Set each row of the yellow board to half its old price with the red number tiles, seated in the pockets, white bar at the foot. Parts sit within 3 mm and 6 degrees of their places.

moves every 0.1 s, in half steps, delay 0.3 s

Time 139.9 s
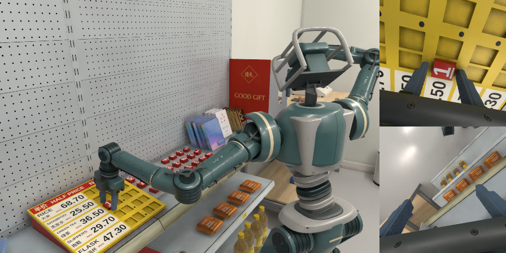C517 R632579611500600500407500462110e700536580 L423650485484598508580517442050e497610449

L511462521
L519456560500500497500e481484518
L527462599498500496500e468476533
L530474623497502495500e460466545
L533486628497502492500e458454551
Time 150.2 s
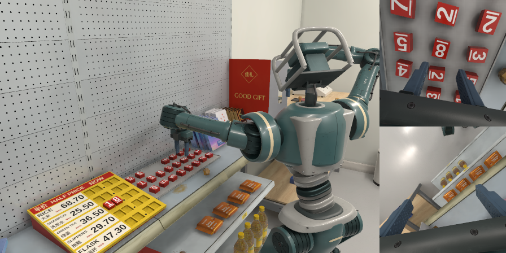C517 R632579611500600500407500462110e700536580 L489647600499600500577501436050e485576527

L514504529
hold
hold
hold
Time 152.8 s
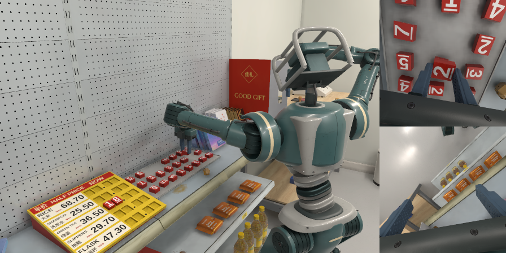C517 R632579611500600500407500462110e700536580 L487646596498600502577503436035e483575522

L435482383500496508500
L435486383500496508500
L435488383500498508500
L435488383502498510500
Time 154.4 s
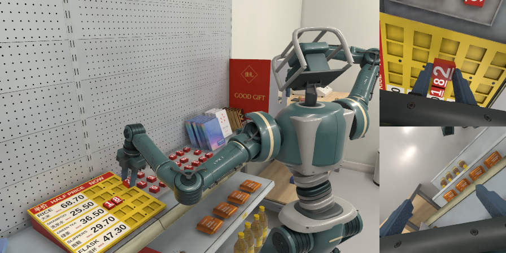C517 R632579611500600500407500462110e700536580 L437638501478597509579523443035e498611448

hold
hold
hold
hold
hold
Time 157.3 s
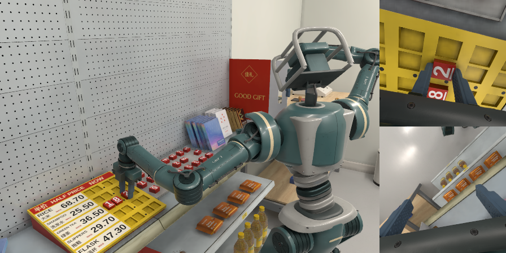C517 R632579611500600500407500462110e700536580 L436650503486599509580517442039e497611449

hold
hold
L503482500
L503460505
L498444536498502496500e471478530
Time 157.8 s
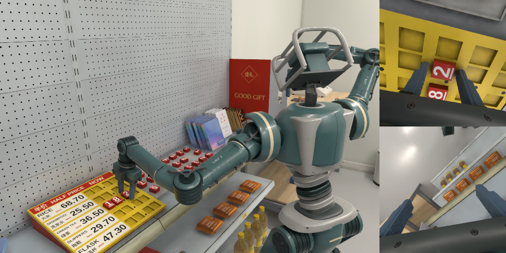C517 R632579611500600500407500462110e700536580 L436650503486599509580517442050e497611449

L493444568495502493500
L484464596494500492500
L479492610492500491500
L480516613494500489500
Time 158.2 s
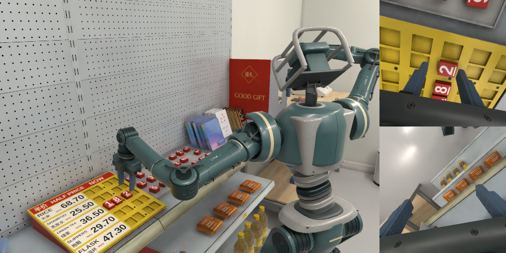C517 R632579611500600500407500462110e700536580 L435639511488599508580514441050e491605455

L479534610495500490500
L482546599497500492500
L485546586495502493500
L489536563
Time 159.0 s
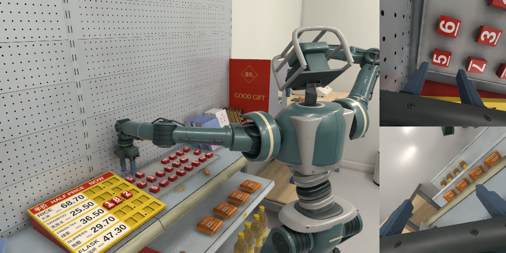C517 R632579611500600500407500462110e700536580 L428649549500600500581500441050e478583494

hold
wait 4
L501516496499500499500
L504532493
L504536496e498520496
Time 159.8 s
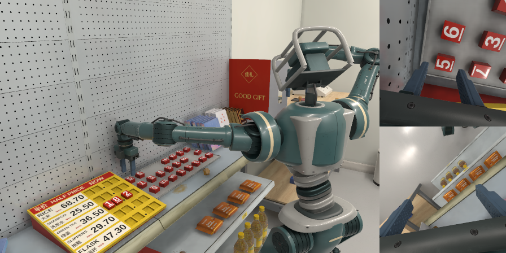C517 R632579611500600500407500462110e700536580 L428649549500600501581500441050e478583495

L504532498500500500493
L501520499
L500508500
hold
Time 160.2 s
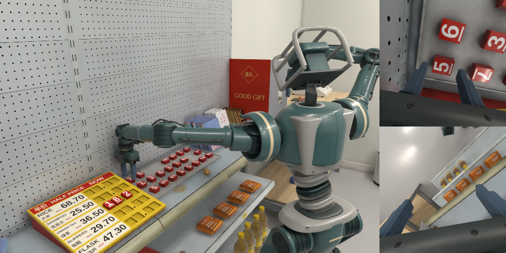C517 R632579611500600500407500462110e700536580 L428656548500600500581499441049e477586494

hold
L499500501500500500482
hold
hold
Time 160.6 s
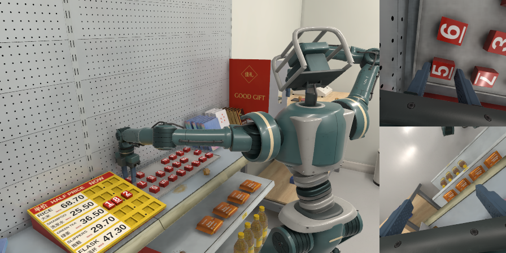C517 R632579611500600500407500462110e700536580 L428658548500600500581500441043e477587494

hold
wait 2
L503480497
L504456490
L509434465502500507500
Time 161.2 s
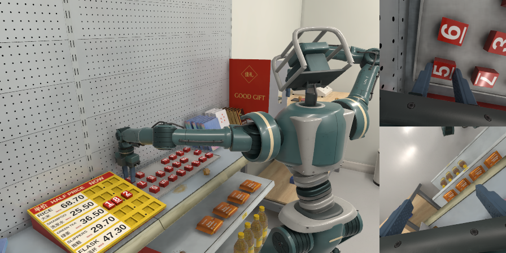C517 R632579611500600500407500462110e700536580 L428658548500600500581500441035e477587495

L516422437503500511500
L522426412506498514500
L525442399507498517500
L528464394505498518500
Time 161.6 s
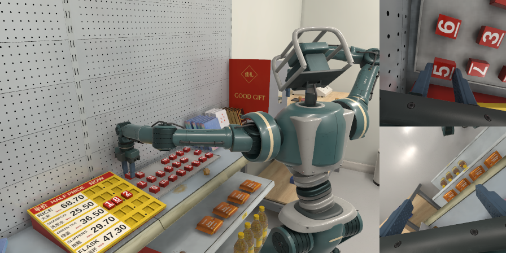C517 R632579611500600500407500462110e700536580 L430647543497600501580503441035e479586481

L528482394505498518500
L526500405504498514500e558564420
L523512424503498508500e551554443
L514516448502500504500e536536465
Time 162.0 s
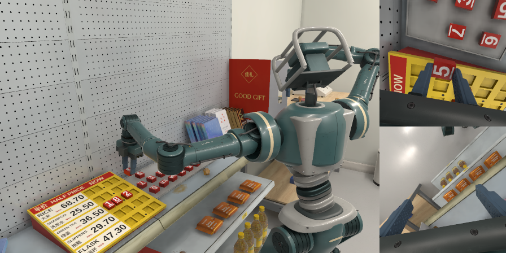C517 R632579611500600500407500462110e700536580 L436636522484598507580517442035e489600456

L508512467500500503500
L503508484
hold
hold
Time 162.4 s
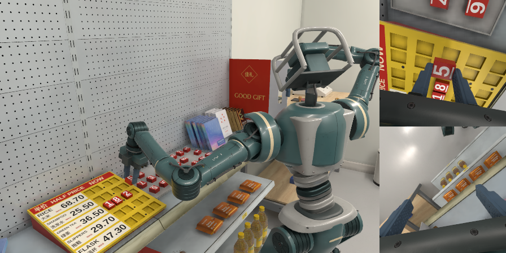C517 R632579611500600500407500462110e700536580 L440638507477597509579524443035e498609447

hold
L503516508499502499500
L507530517497502497500
L505536518
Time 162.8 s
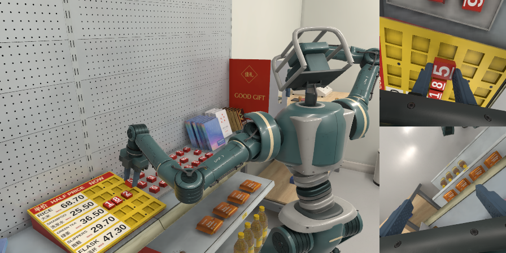C517 R632579611500600500407500462110e700536580 L440638506477597509579524443035e498609447

L502534513
L500526508
L500518506
L503510503
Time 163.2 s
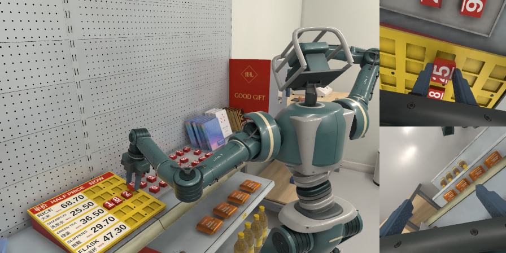C517 R632579611500600500407500462110e700536580 L441645509478597508579522442035e498608447

L503506500
L500506500500500497500
L500508500501502493500e495506509
L497508500502502489500
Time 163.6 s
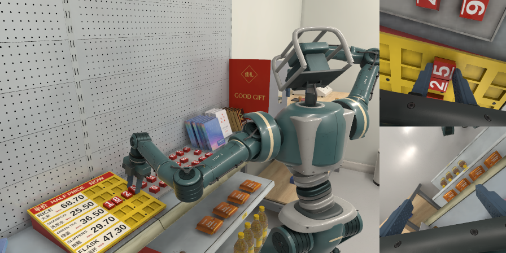C517 R632579611500600500407500462110e700536580 L441648510478597508578523442035e498608447

L497508500502502489500
L497504500501502493500
hold
hold
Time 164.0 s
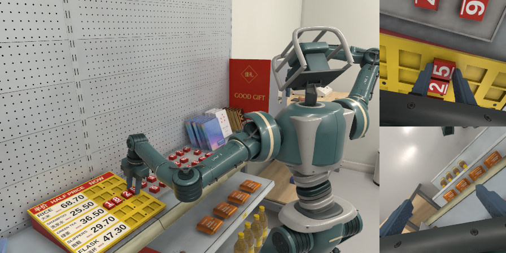C517 R632579611500600500407500462110e700536580 L441650510485598509579518442035e497608448

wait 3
L500502500
hold
hold
L500502500500500500515
hold
hold
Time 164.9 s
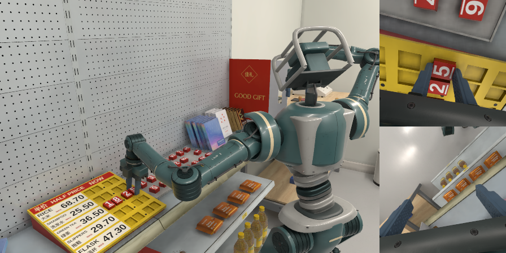C517 R632579611500600500407500462110e700536580 L441650510486599510579517441035e496608449

hold
hold
hold
hold
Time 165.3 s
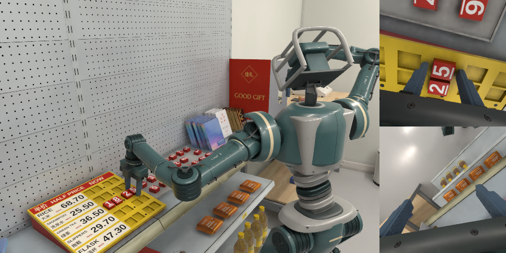C517 R632579611500600500407500462110e700536580 L441650510486599510579517441050e497608449

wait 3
L504480501
L515460508
L539460537497500497500
L561470570497500495500e475480526
L572484591495500493500e465474539
L575498596494500492500e459464552
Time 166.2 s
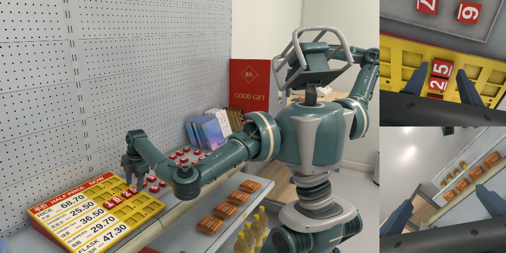C517 R632579611500600500407500462110e700536580 L445644513487599509579516441050e495606450

L576508598494500492500e458454559
L578514599495500490500
L578518599495500490500
L575520599497500492500
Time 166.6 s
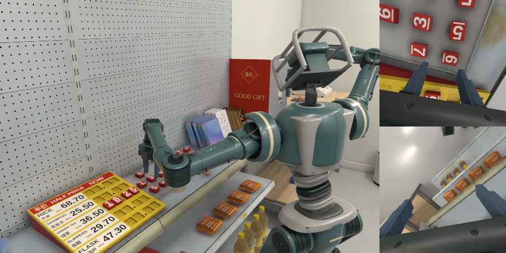C517 R632579611500600500407500462110e700536580 L459642531491599505580510441050e489601457

L570522592497500492500
L564522581498500493500e484454587
L546518560500500494500
L528510541
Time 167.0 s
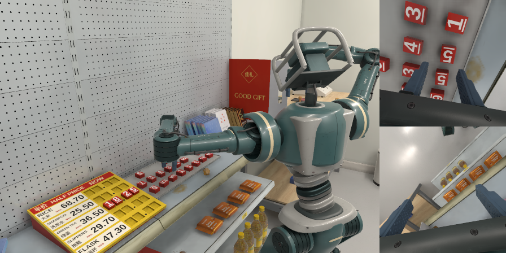C517 R632579611500600500407500462110e700536580 L478647555498600500581502441050e479586480

L514506520
hold
hold
hold
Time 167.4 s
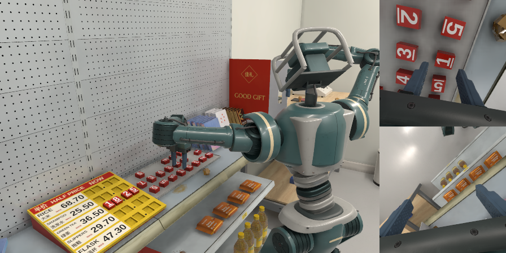C517 R632579611500600500407500462110e699536580 L485649564500600500581500441050e478581491

L501516499
L504532498
L503536497
L503532500501502499493e497518500
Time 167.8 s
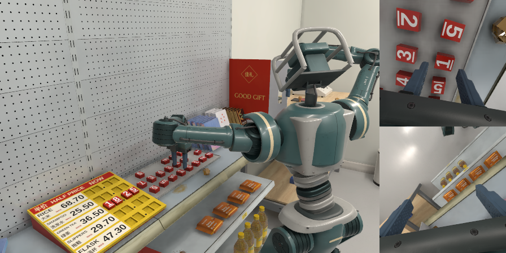C517 R632579611500600500407500462110e699536580 L485651564500600500581500441050e478582491

L500522500
L499510499500500500500
L500502500
hold
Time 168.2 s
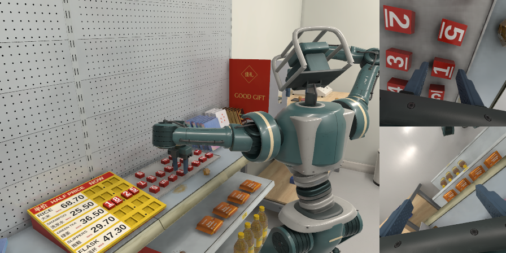C517 R632579611500600500407500462110e700535580 L485657564501600500580500440043e478584492

hold
L500500500500500500482
hold
hold
hold
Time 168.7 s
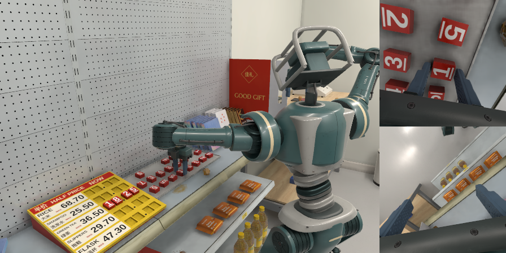C517 R632579611500600500407500462110e700535580 L485658564500600500580500441042e478584492

hold
hold
L498476496
L491454484
L470446449500500503500
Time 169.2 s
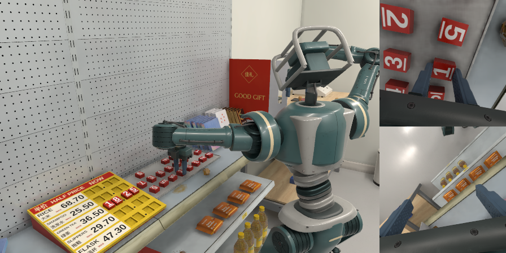C517 R632579611500600500407500462110e700535580 L485658564500600500580500441035e478584492

L449450409502498507500
L438460389503498508500
L434470382502500507500e543562386
L432478381500500508500e549566399
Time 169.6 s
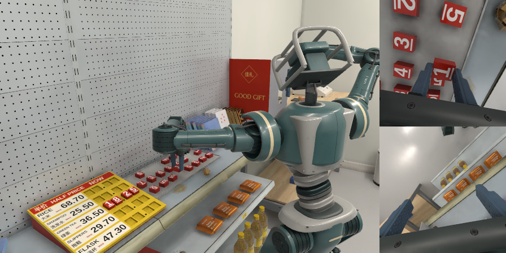C517 R632579611500600500407500462110e700535580 L479647553498600502581503441035e480587478

L432482381501498511500e557564409
L431486379502498513500e559554424
L431490379503498511500
L431492379502498510500e559518437
